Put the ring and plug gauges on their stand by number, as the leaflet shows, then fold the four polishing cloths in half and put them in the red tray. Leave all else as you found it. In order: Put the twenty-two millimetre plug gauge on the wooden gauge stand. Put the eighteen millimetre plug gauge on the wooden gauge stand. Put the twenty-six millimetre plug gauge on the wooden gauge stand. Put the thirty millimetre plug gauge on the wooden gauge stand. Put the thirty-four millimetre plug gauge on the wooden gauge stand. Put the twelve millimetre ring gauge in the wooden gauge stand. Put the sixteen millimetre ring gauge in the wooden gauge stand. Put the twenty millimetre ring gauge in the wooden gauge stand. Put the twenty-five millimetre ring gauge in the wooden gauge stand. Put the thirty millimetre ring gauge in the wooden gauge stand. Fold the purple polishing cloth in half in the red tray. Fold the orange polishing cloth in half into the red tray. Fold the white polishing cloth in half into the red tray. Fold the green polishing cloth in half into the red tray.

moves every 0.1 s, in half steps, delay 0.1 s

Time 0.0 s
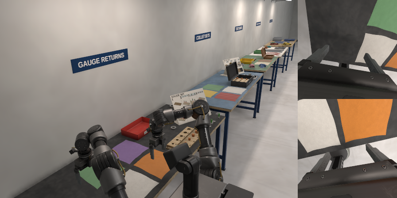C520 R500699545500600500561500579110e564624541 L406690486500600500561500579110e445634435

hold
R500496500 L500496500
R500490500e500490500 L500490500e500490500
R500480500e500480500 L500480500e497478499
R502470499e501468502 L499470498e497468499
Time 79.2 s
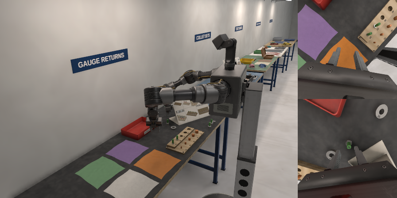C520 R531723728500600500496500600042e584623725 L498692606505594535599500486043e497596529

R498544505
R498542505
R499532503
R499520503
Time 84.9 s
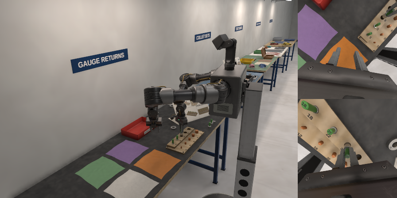C520 R554724659500600500455500589014e572626709 L498692606505594535599500486043e497596529

R500508500
R500504500
R500502500
hold
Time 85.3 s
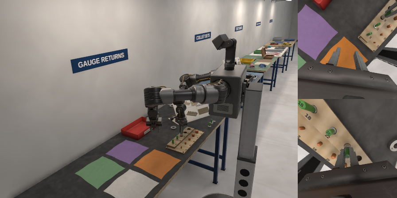C520 R553726659500600500455500589014e573627708 L498692606505594534599500486043e497596529

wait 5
R500502500
R500506500
R502508499
R500508500
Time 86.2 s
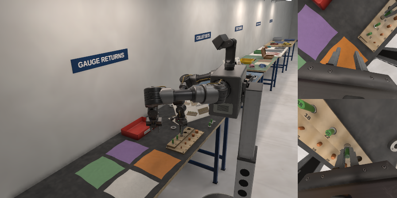C520 R553727659500600500455500589014e573628708 L498692606505594535599500486043e497596529

R500506500
R500506500
hold
hold
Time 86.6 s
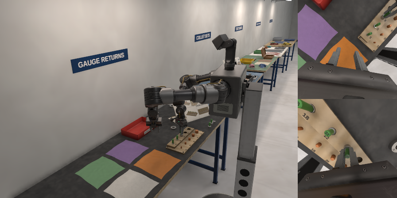C520 R553728659500600500455500589014e573629708 L498692606505594534599500486043e497596529

hold
R502504499
R502510499
R500512500
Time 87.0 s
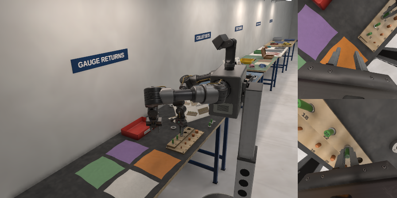C520 R554729659500600500455500589014e573630708 L498692606505594535599500486043e497596529

R500510500
R500506500
R500504500
hold
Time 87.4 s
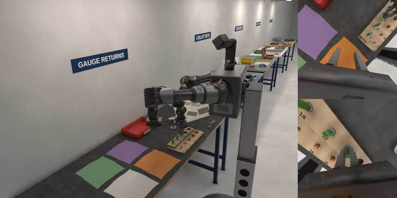C520 R553731659500600500455500589014e573631707 L498692606505594534599500486043e497596529

hold
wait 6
R500504500500498500534
hold
hold
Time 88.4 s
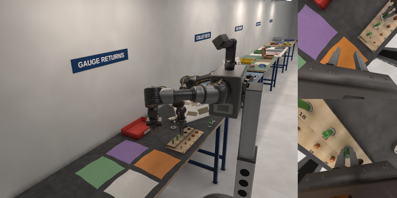C520 R553731659500600500454500589014e573631707 L498692606505594535599500486043e497596529

hold
hold
hold
hold
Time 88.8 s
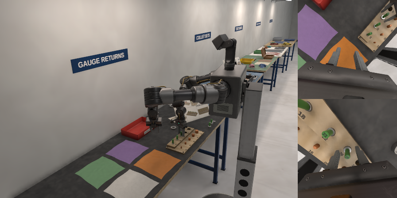C520 R553732659500600500454500589048e573632707 L498692606505594534599500486043e497596529

hold
R500488500
R501474502
R501456502
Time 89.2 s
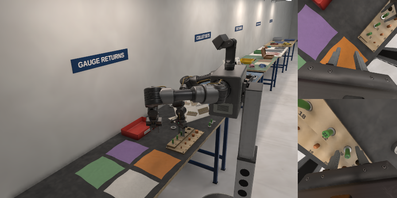C520 R553731659500600500454500589048e573631707 L498692606505594535599500486043e497596529

R504444504e496458515
R521448516500498500500e505458529
R541460533500492500500e519468542
R560480549500488500500e534480559
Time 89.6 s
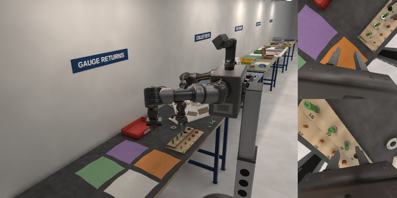C520 R555721660500600500453500588048e573624711 L498692606505594535599500486043e497595529

R572494560500486500500
R577502565499486498500
R578502564499484498500
R578502562500484500500
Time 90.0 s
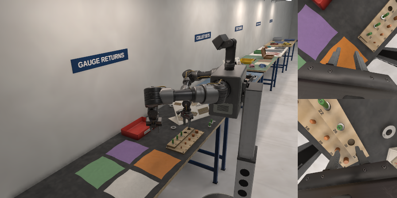C520 R569718672499600500445500584048e582621724 L498692606505594535599500486043e497596529

R578502562500484500500
R578502562500486500500e578496562
R578502562500486500500e583494559
R578504562500484500500e592492559
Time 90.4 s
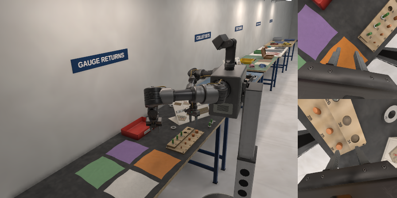C520 R587719686499600500435500576048e602621741 L498692606505594535599500486043e497596529

R580504558499484498500e602500552
R581508551500488500500e602502543
R586512542500492500500e603504536
R587514531e600510526
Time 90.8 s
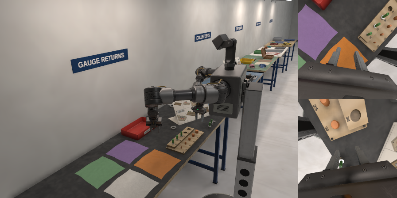C520 R602720697499600499428500570048e618621749 L498692606505594535599500486043e497596529

R583516519e604522520
R572516514e599526511
R559514511e584516507
R542510508e559508502
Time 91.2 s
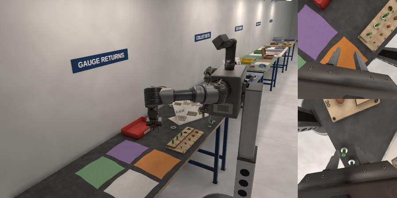C520 R619723702500600499427500568048e640624754 L498692606505594534599500486043e497596529

R527506505
R513502503
hold
hold
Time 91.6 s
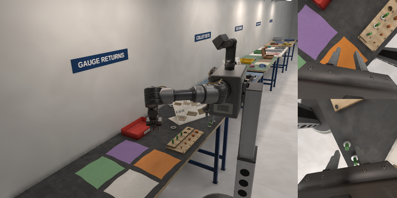C520 R626724703500600500427500568048e649625754 L498692606505594534599500486043e497596529

hold
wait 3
R501508497500500500497
R501516497500500500493
R501526497
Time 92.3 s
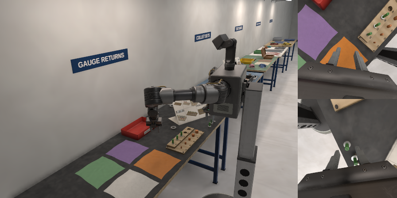C520 R626725703500600500427500569046e649626754 L498692606505594534599500486043e497596529

R499534498500500500496
R501536497
R500532500
R500524500
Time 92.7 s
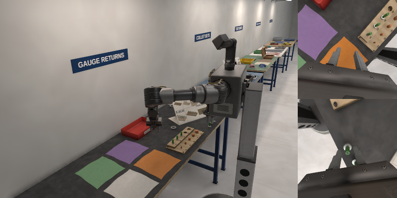C520 R626731703500600500427500569037e649630753 L498692606505594534599500486043e497596529

R502518499502498499500
hold
R500502500500500500500
R500500500
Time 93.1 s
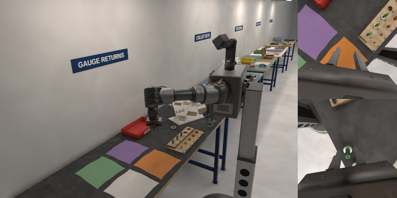C520 R626735703500600500426500568037e648632752 L498692606505594534599500486043e497596529

hold
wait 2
R500500500500500500492
hold
hold
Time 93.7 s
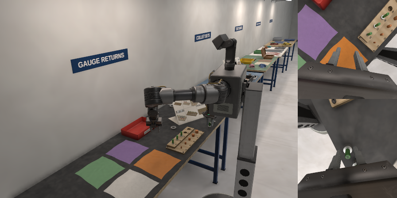C520 R626735703500600500427500568037e648632752 L498692606505594534599500486043e497596529

hold
R500498500500500500492
hold
R500500500500500500492
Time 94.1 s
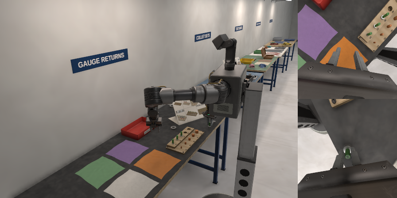C520 R626735703500600500427500568021e648632752 L498692606505594534599500486043e497596529

hold
R502500499500500500494
hold
R502500499500500500494
hold
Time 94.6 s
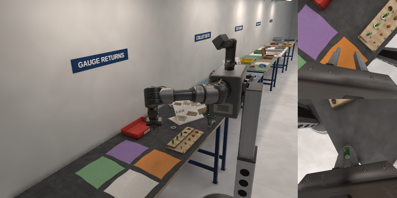C520 R626735703500600500427500568014e649632752 L498692606505594534599500486043e497596529

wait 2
R500490500
R498478501
R494460501
R487448500
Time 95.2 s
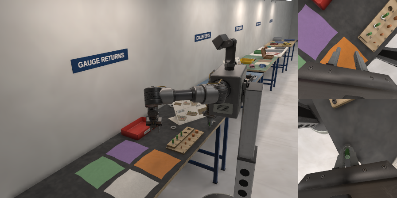C520 R626733703500600500427500568014e649631753 L498692606505594534599500486043e497596529

R464450495e445470502
R439460490
R420470486
R413478483
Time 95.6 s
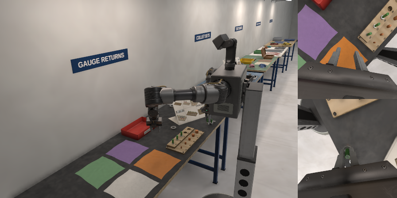C520 R619724702499600500427500568014e639625754 L499692606505594534599500486043e497596529

R413482478
R416484475
R419486467500504500500
R420490459500508500500
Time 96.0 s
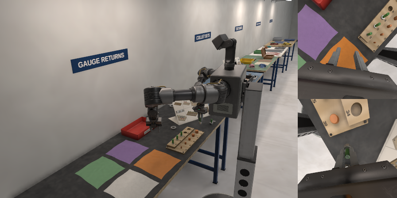C520 R601720698500600500427500568014e620623749 L498692606505594534599500486043e497596529

R421494454500510500500
R423498449500512500500e412496448
R426500445500512500500
R428498444500512500500
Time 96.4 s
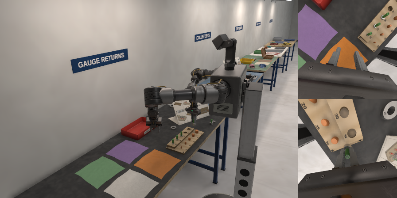C520 R584718688500600500432501573014e601623740 L498692606505594534599500486043e497596529

R430498445500512500500
R435500450501510502500
R450512462501508502500
R467520474
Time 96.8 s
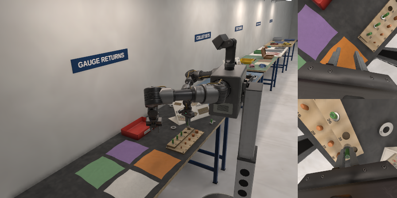C520 R569719677501600500438500579014e587623728 L498692606505594534599500486043e497596529

R481522485
R489518492
R496512497
hold
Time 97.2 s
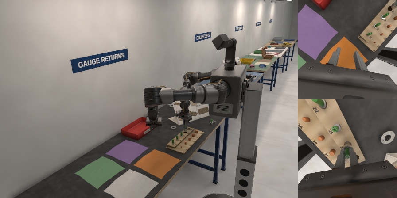C520 R564723673500600500440500580014e583627723 L498692606505594534599500486043e497596529

hold
hold
R500498500
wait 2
R500504500
R500508500
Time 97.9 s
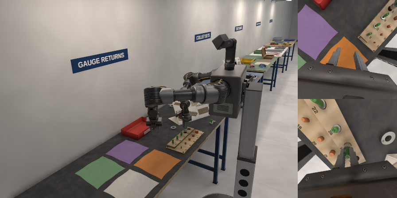C520 R564724673500600500440500580014e584627723 L498692606505594534599500486043e497596529

R500510500
R501510502
R501508502
R501506502
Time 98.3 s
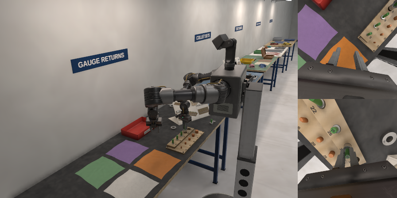C520 R564726673500600500440500580014e584629723 L498692606505594534599500486043e497596529

hold
hold
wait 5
R502502499
R502504499
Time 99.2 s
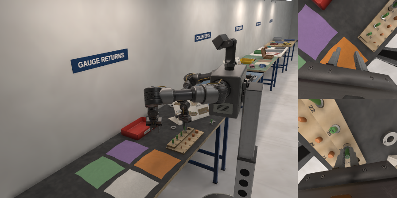C520 R564727673500600500440500580014e584630723 L498692606505594534599500486043e497596529

R502506499
R502506499
R502506499
R500506500
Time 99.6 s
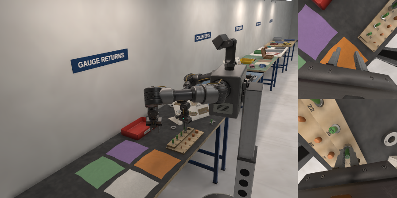C520 R564728673500600500440500580014e584631723 L498692606505594534599500486043e497596529

hold
hold
hold
R502504499
R502510499
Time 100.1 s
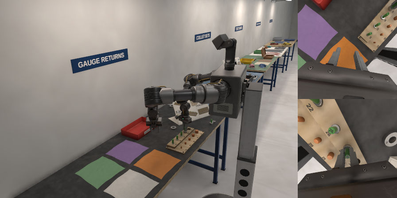C520 R564729673500600500440500580014e584631723 L498692606505594534599500486043e497596529

R500512500
R500510500
R500506500
R500504500
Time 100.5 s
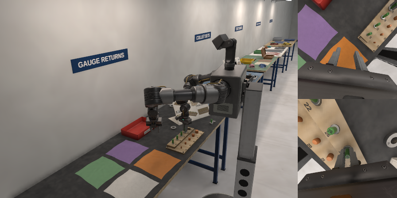C520 R564731673500600500440500580014e585633722 L498692606505594534599500486043e497596529

hold
hold
hold
R500504500499500498534
hold
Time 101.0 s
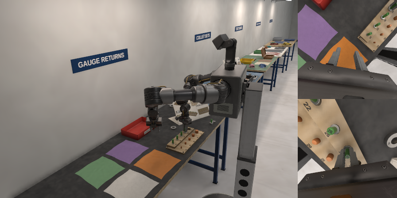C520 R564731673500600500440500580014e585633722 L498692606505594535599500486043e497596529

hold
hold
hold
hold
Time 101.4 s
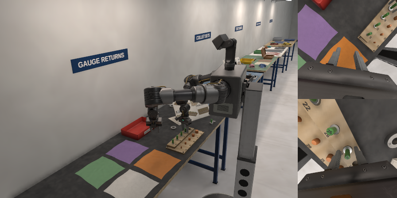C520 R564732673501600500440501580048e585633722 L498692606505594534599500486043e497596529

hold
hold
R500488500e497488504
R500476500e493478504
R501458502e493466508
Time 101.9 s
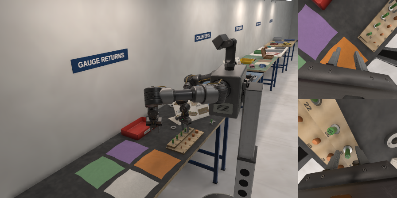C520 R564730673501600500440501580048e585633722 L498692606505594534599500486043e497596529

R506446504
R521448516501498502500
R544464530500496500500
R562482545500494500500
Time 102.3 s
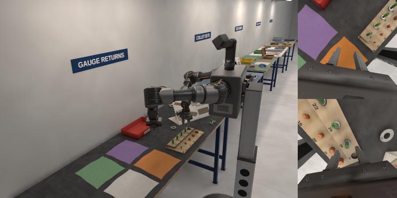C520 R567720675500600500439500579048e585625725 L498692606505594535599500486043e497596529

R572494556500492500500
R578502559500490500500
R578504559500490500500e578494558
R577502556500492500500
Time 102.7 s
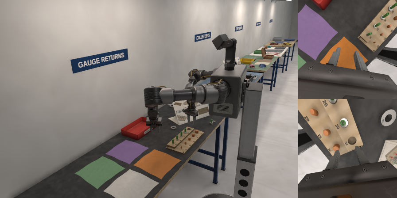C520 R582719687500600500434500575048e597624737 L498692606505594535599500486043e497596529

R579500555500492500500
R579502555500492500500
R579504557500492500500
R580506554500492500500
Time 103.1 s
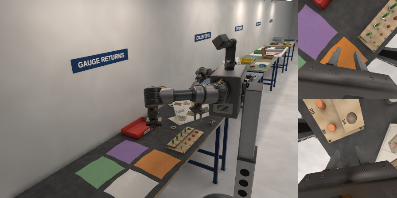C520 R598720698500600500430500571048e616623748 L498692606505594535599500486043e497596529

R579506552500494500500
R583508550500496500500e621488523
R582512549e622484517
R580512545
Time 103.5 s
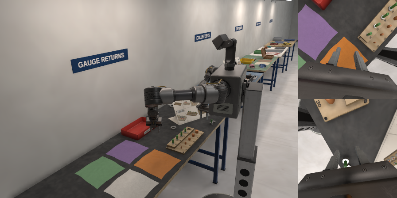C520 R616721709500600500427500568048e641621755 L498692606505594535599500486043e497596529

R576512541
R566510534
R552508528
R536506518
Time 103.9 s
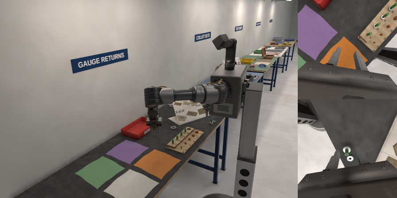C520 R630724717500600500427500568048e664618755 L498692606505594535599500486043e497596529

R523504511
R510502506
R502500504
hold
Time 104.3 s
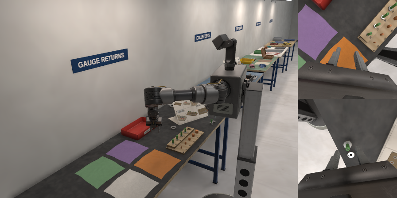C520 R635724720500600500427500568048e672617754 L498692606505594535599500486043e497596529

R500500500
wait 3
R500506500500500500497
R500514500500500500493
R500526500
R500534500500500500496
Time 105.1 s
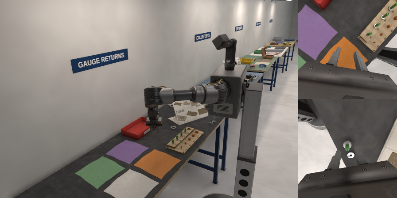C520 R635726720500600500427499568041e671617754 L498692606505594534599500486043e497596529

R500536500
R502532499
R501524497
R500516500500500500500
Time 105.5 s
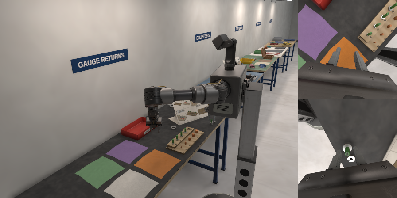C520 R635734720500600500427500568037e668622754 L498692606505594534599500486043e497596529

R500508500
hold
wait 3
R500500500500500500492
hold
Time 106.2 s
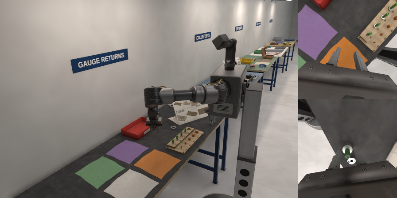C520 R635735720500600500427500568037e668623754 L498692606505594534599500486043e497596529

hold
R500500500500500500492
hold
R500500500500500500492
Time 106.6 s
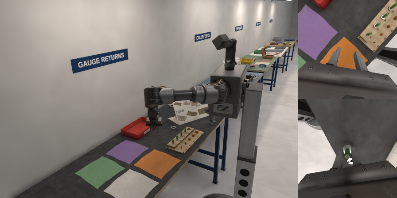C520 R635735720500600500427500568021e668623754 L498692606505594534599500486043e497596529

hold
R500500500500500500494
hold
R500500500500500500494
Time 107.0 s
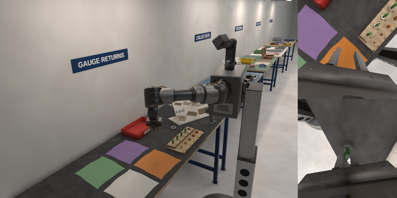C520 R635735720500600500427500568014e668623754 L498692606505594534599500486043e497596529

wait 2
R500488500
R498476501
R496460500
R492450497
R472450489e477480507
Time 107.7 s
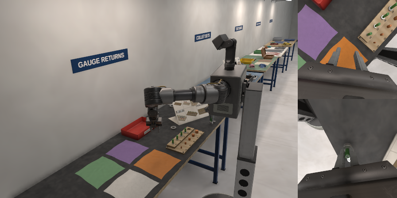C520 R634731720500600500427500568014e669620754 L498692606505594534599500486043e497596529

R448460481
R430472472
R421482468
R418486465
